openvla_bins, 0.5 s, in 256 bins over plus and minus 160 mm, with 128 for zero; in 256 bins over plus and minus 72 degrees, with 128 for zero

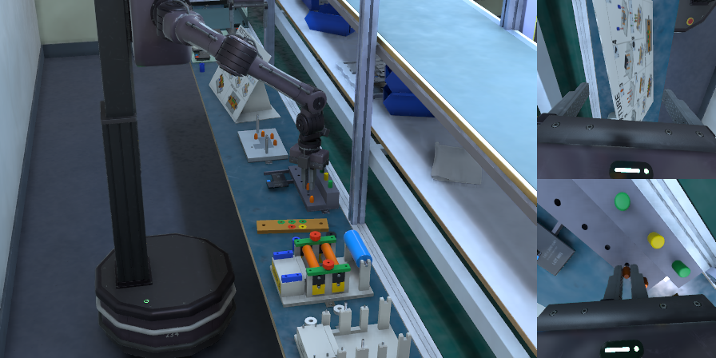R 122 18 2443, 0 88 48, 87 23 -43, 11. L -74 -571 2977, 0 88 48, -99 5 -10, 110. Base. Camera 1238, 0 -88 -48

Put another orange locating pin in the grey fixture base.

100 71 172 128 115 121 0 128 128 128 128 128 128 255 128 128 128
